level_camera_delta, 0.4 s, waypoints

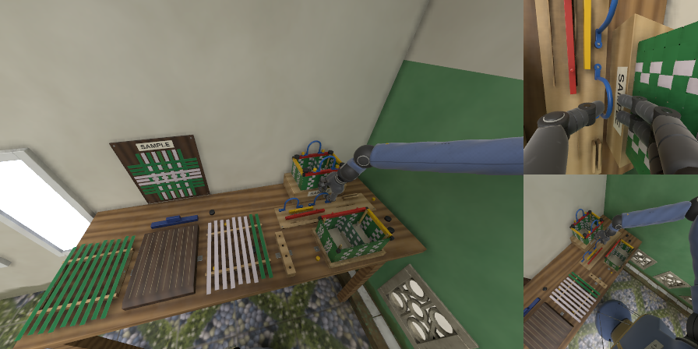R 349 709 685, -9 91 41, -19 -42 89, 20, tips 0 -22 176, 15 21 178, -15 21 178. Base. Camera 826, 0 65 76, 100 1 0

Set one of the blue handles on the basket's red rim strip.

R499513505500500500501t500500500i500500500m500500500 B500500500
